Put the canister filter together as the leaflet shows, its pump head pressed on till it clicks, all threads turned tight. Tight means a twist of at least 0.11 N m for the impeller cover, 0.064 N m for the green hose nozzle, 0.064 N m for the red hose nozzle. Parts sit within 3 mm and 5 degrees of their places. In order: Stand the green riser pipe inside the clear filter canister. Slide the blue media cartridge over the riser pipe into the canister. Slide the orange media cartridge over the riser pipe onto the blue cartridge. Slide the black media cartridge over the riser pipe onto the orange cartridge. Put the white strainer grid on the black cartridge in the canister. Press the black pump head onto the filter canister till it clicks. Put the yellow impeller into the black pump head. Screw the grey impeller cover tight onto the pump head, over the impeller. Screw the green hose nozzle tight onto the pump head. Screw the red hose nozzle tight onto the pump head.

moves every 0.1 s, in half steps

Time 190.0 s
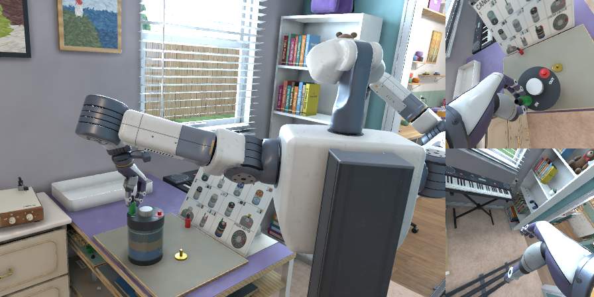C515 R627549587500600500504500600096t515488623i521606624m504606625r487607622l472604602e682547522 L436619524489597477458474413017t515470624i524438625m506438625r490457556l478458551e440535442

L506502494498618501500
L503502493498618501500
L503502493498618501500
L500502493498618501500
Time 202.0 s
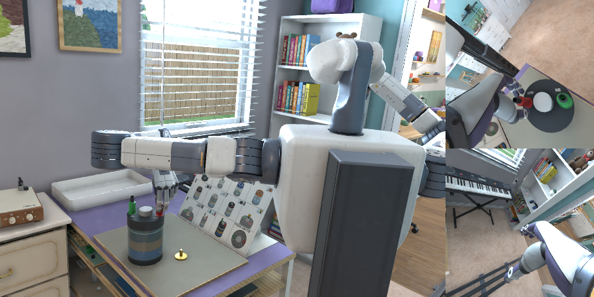C515 R627549587500600500504500600096t515488623i521606624m504606625r487607622l472604602e682547522 L459618523497600508460491591033t516477624i524429625m506429625r490460566l479462559e437557467

L500498500500478500500l500499501
L502494499503448501500
L502494499505416504500
L502496499506398506500
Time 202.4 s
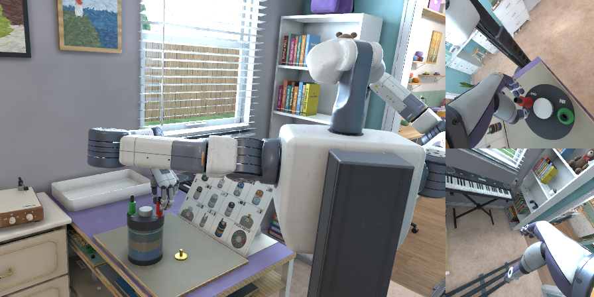C515 R627549587500600500504500600096t515488623i521606624m504606625r487607622l472604602e682547522 L459617523491599507427489567033t516477624i524429625m506429625r490460566l479461560e436554462

L503498501503388505500e499472437
L501498502503386505500
L502498503501384506500
L501498502502384508500e510470428
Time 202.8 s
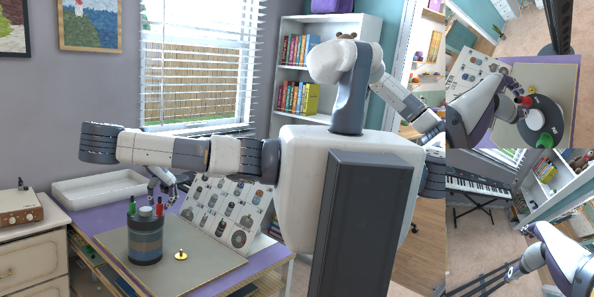C515 R627549587500600500504500600096t515488623i521606624m504606625r487607622l472604602e682547522 L459617523484599498401484495033t516477624i524429625m506429625r490460566l479461560e437548450

L502498503500386507500
L499498503500384507500
L498500504497390507500
L498498504496392505500
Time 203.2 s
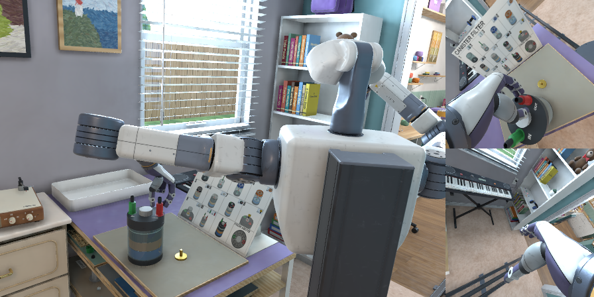C515 R627549587500600500504500600096t515488623i521606624m504606625r487607622l472604602e682547522 L459617523485598484434478428033t516477624i524429625m506429625r490460566l479461560e439542439

L500498504497396502500
L498498504497396502500e509474488
L497500502496408500500t499495500i500504500m500504500
L498504501496434500500
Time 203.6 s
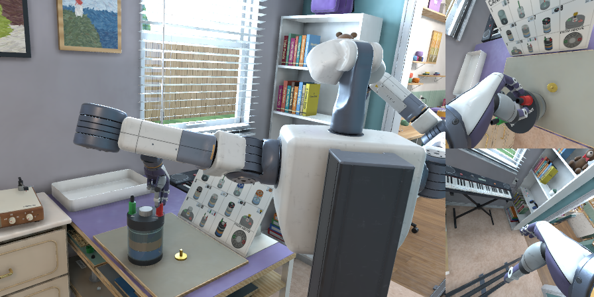C515 R627549587500600500504500600096t515488623i521606624m504606625r487607622l472604602e682547522 L459617523498597475493475403029t515475624i524431625m506431625r490460566l479461560e441537436

L498506501497462499500t500495500i500504500m500504500
Lt500496500i500504500m500504500
L500502500t500496500i500504500m500504500
Lt500496500i500504500m500504500
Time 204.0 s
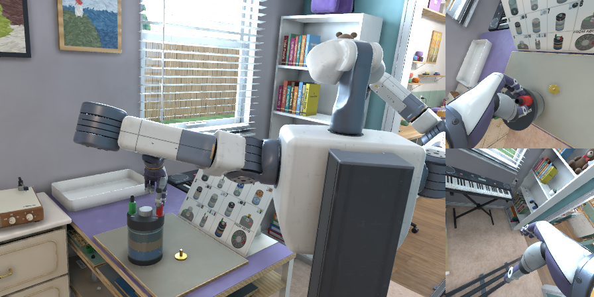C515 R627549587500600500504500600096t515488623i521606624m504606625r487607622l472604602e682547522 L459618523501597474503474403020t515471625i524436625m506436625r490460566l479461560e441536437

Lt500501500i500505500m500504500
Li500499500m500504500
L500500500500522500500t501495498i500502499m500501499
L503500498500552500500t501488497i499505498m500503498r500499498l500500498
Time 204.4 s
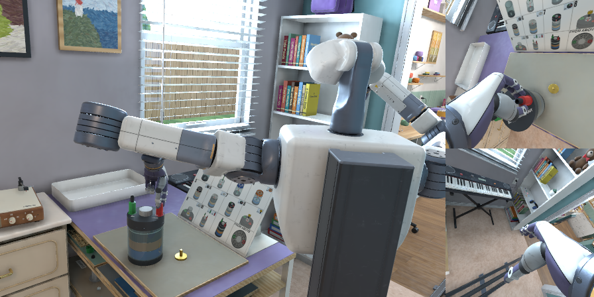C515 R627549587500600500504500600096t515488623i521606624m504606625r487607622l472604602e682547522 L459618523499597474494474404018t515471624i524436625m506438625r490460566l479461560e441536437

L505500497500580500500t501486496i499507498m500504497r500500497l501500497
L506500499500596500500t500489497i499506498m500505498r500500497
L506500499500604500500t501491498r500500497l501499497
L505500497500610500500r500500497
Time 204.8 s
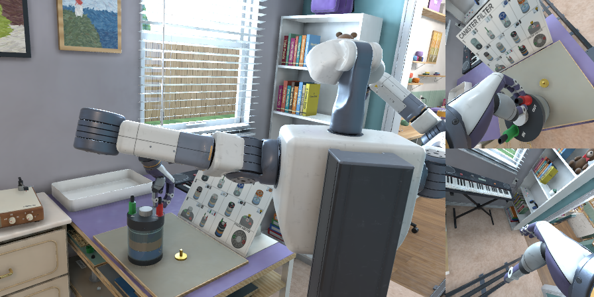C515 R627549587500600500504500600096t515488623i521606624m504606625r487607622l472604602e682547522 L459618523483597481436474427017t514469624i524437625m506437625r490460562l479460556e439539439

L504500495500614500500i499505499r500500497l500500498
L503500493498616501500r500500497l500500498
L501500495501616502500
L500500493501616502500r500499497l500499498
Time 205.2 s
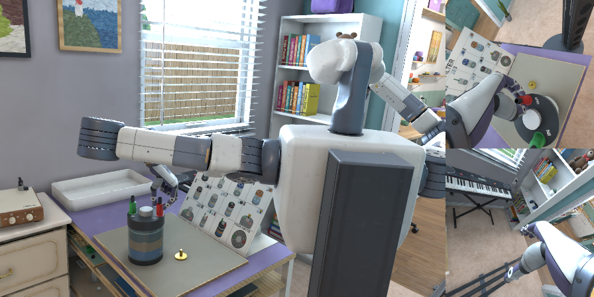C515 R627549587500600500504500600096t515488623i521606624m504606625r487607622l472604602e682547522 L459618523474597499403474495017t515469624i524437625m506437625r490460559l479460554e437545447

L499500494500614500500
L497502495498614501500
L495502496498616501500r499499499l500499498
L494502494501614502500t501489497i499506498m500506498
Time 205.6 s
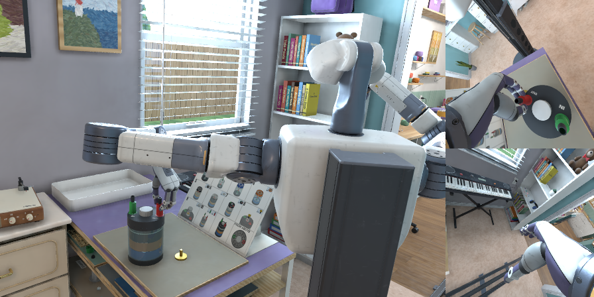C515 R627549587500600500504500600096t515488623i521606624m504606625r487607622l472604602e682547522 L459618523481597517429474565017t515469624i524437625m506437625r490459557l478459552e436550456

L493502497500596500500t501495499i500503499m500503499l500500499
L495500499498564501500t501500500i500499500m500500501r501501501l500501501
L496502500498532501500t500502500i500497500m500498500
L497502499501512502500t500504500i500496500m500496500
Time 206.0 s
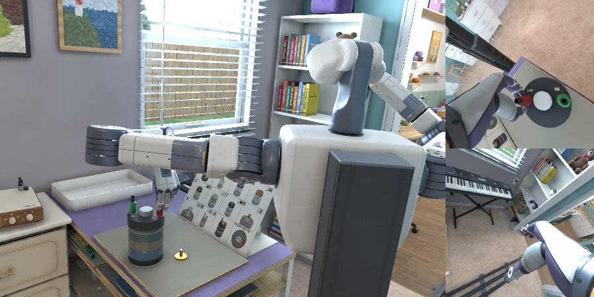C515 R627549587500600500504500600096t515488623i521606624m504606625r487607622l472604602e682547522 L459618523490597523460475588020t515471624i524435625m506435625r491459558l478459552e436552459

Lt500507500i500494500m500493499r500500502l501500502
L499500498500500500500m500493500r499500504l501502503
Lm500496500r499501504l501501505
Lr500502503l500501504
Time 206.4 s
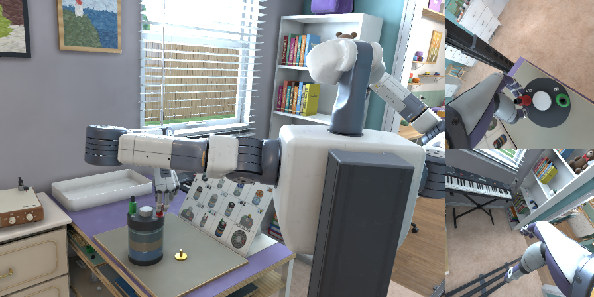C515 R627549587500600500504500600096t515488623i521606624m504606625r487607622l472604602e682547522 L459618522490597523461474588033t515477624i524429625m506429625r490460562l479461556e436552459

Lr500500502l500500503
Lr500500502
Lr500500502l500500502
L501500502r500500502
hold
Lr500499501
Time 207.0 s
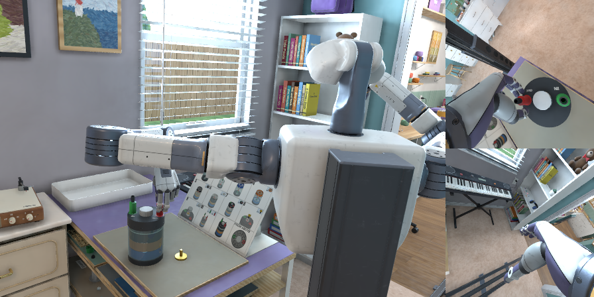C515 R627549587500600500504500600096t515488623i521606624m504606625r487607622l472604602e682547522 L459618523490597523461474588033t515477624i524429625m506429625r490460565l478461559e436552459

Lr500499501
hold
L500500500500494500500
L502498499500468500500
L503494501500438500500
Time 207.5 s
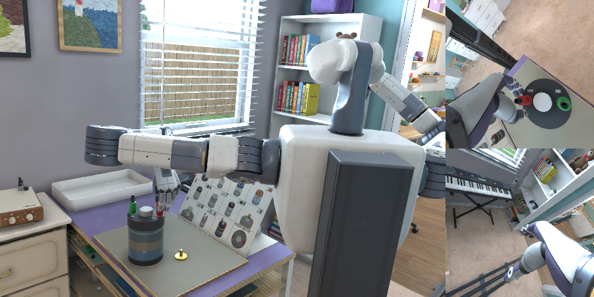C515 R627549587500600500504500600096t515488623i521606624m504606625r487607622l472604602e682547522 L459618523488597522454474585033t515477624i524429625m506429625r490460566l478461559e436552459

L504494502500412500500e499492475
L502498503500394500500
L502500503500386500500
L502500503500386500500
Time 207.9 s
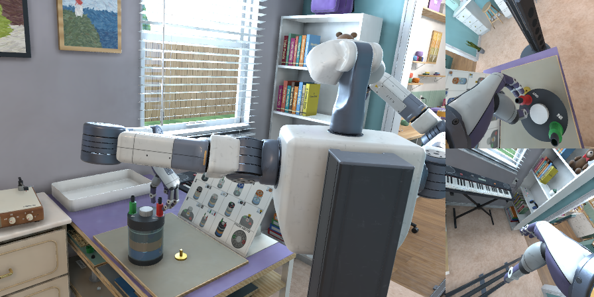C515 R627549587500600500504500600096t515488623i521606624m504606625r487607622l472604602e682547522 L459617523475597507408474528033t515477624i524429625m506429625r490460566l478461559e436549453

L502500503500384500500
L500500504502384499500e508474448
L499500503502386499500
L498500504501386502500
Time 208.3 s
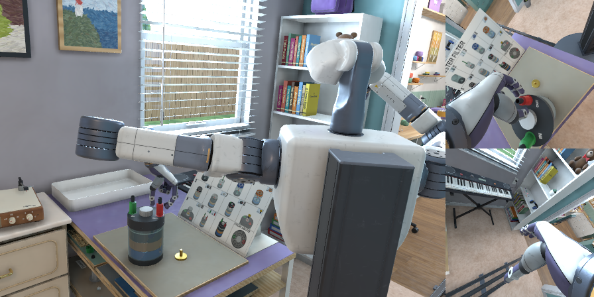C515 R627549587500600500504500600096t515488623i521606624m504606625r487607622l472604602e682547522 L459617523478597487416474453033t515477624i524429625m506429625r490460566l478461559e438544444

L497500502500386500500
L498498504502386499500
L497498502502392499500e512472474
L498500501500396500500t500498500i500502500m500502500
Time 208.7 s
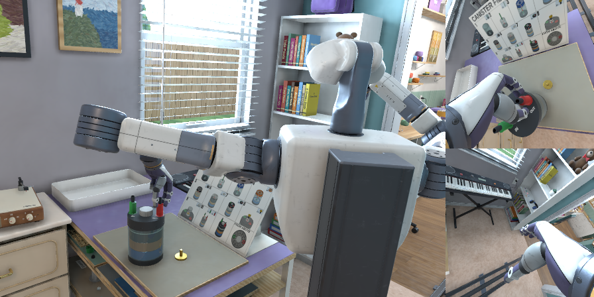C515 R627549587500600500504500600096t515488623i521606624m504606625r487607622l472604602e682547522 L459617523492597475472474408033t515477624i524429625m506429625r490460566l478461559e440537437

L497502499500420500500t500495500i500505500m500504500
L498506501500450500500m500504500
L498506501500476500500t500496500i500505500m500504500
Lt500496500i500505500m500504500
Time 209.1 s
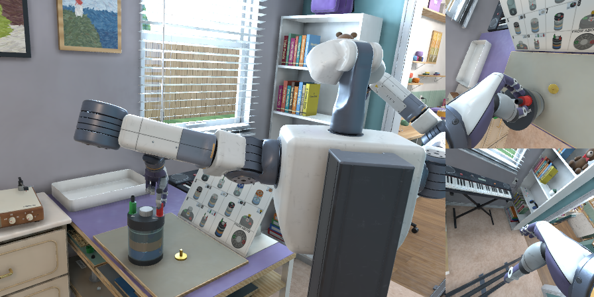C515 R627549587500600500504500600096t515488623i521606624m504606625r487607622l472604602e682547522 L459618523500597474502474403024t515472624i524434625m506433625r490460566l478461559e441535437

Lt500496500i500505500m500504500
Lt500499500i500505500m500504500
Lt500501500i500501500m500504500
L500500500500508500500m500504501
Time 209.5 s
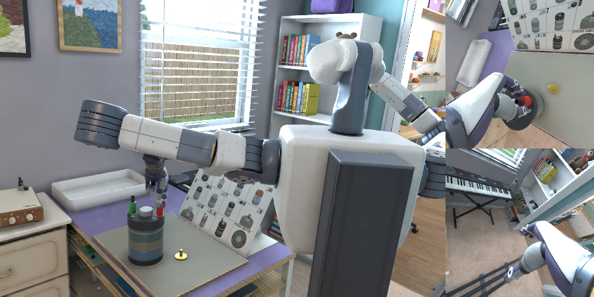C515 R627549587500600500504500600096t515488623i521606624m504606625r487607622l472604602e682547522 L459618523500597474503474403019t515472625i524437626m506438625r490460566l478461559e441535437

L502500499500536500500t501495499i499504499m500501500
L503500498500566500500t501489497i499507498m500503498r500500498l501500498
L505502497500590500500t501487497i499508498m500504497r500500497e494520509
L505502497500600500500t501489497l501500497
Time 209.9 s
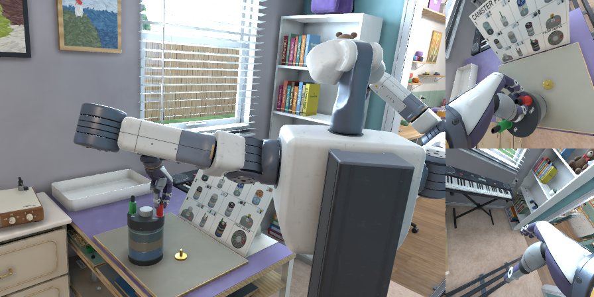C515 R627549587500600500504500600096t515488623i521606624m504606625r487607622l472604602e682547522 L459618523489597477458474413017t515470624i524439626m506438625r490460564l479461558e440537438

L505500497500606500500m500505498r500500497
L504500495500612500500r500500497l501500497
L501500495500616500500
L501502495498616501500r500500497l500500498
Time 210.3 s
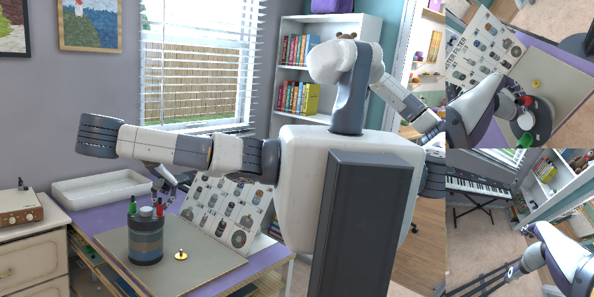C515 R627549587500600500504500600096t515488623i521606624m504606625r487607622l472604602e682547522 L460618523476597491409474467016t514470624i524439626m506438625r491460561l480461555e438543443

L501502495498616501500l500500498
L499500494500614500500
L499500494500616500500r499499498l500499498
L497500495500614500500
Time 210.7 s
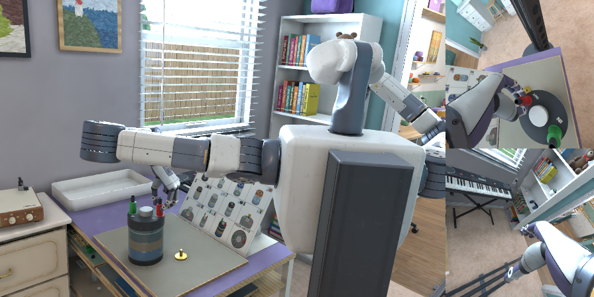C515 R627549587500600500504500600096t515488623i521606624m504606625r487607622l472604602e682547522 L460618522477597511413474541016t515470624i524439626m506438625r490460558l479460552e437548452

L497502495501616502500
L495502496501608502500t501492498i499505499m500503499r500499499
L496500498498580501500t500497500i500502500m500501500r501500500
L496500498498548501500t500501500i500499500m500499500r500500501
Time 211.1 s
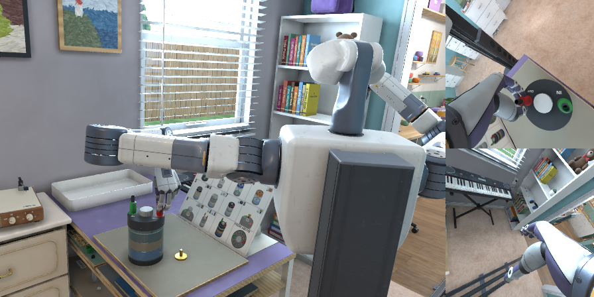C515 R627549587500600500504500600096t515488623i521606624m504606625r487607622l472604602e682547522 L459618522488597523456475586018t514471625i525439626m506438625r490459557l479460552e436552458

L497502499500522500500t500503500i500497500m500497500
Lt500505500i500495500m500494500
L500500500t501507500i499490499m500491500r500501503l500500503
Lt501504500i499493499m500494500r500502503l500501503
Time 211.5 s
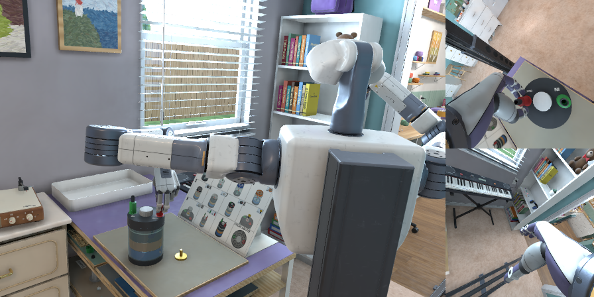C515 R627549587500600500504500600096t515488623i521606624m504606625r487607622l472604602e682547522 L459618522490597524461474588031t515477625i524431625m506430625r490460560l479460553e436552459

Lr500500506
L501498502500488500500i500499500r500500504l500501504
L503496501500460500500r500499503
L503494501500428500500r500500502l500500504
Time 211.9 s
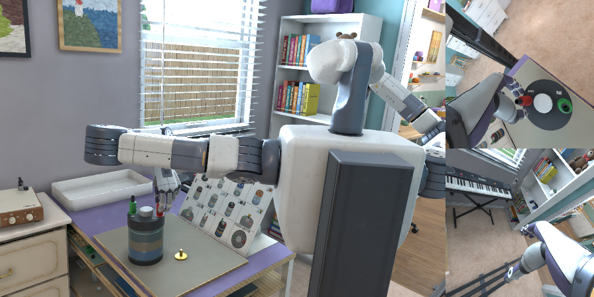C515 R627549587500600500504500600096t515488623i521606624m504606625r487607622l472604602e682547522 L459618522487597522452474584033t515477624i524429625m506429625r490460564l478461557e436552458

L504496502500404500500e499490472
L502498503500392500500
L503500505500386500500r500500501
L500500504500384500500
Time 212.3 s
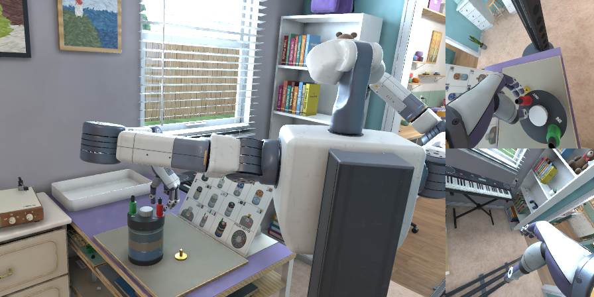C515 R627549587500600500504500600096t515488623i521606624m504606625r487607622l472604602e682547522 L460617522474597505406474522033t515477624i524429625m506429625r490460566l478461560e436549452

L500500504502386499500
L500498504502384499500
L498500504500386500500e510472452
L498500504500384500500
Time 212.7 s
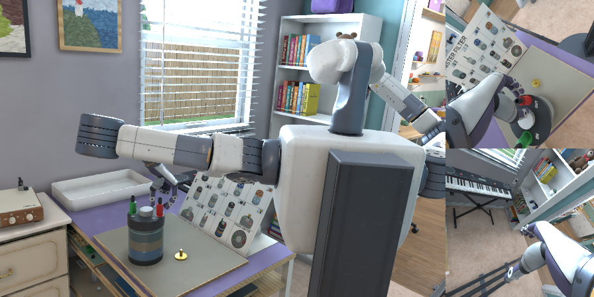C515 R627549587500600500504500600096t515488623i521606624m504606625r487607622l472604602e682547522 L459617522478596485419473448033t515477624i524429625m506429625r490460566l478461560e438543443

L498500504502386499500
L497500502502388499500
L497498502500392500500e511470479
L497498502500404500500t500495500i500504500m500505500
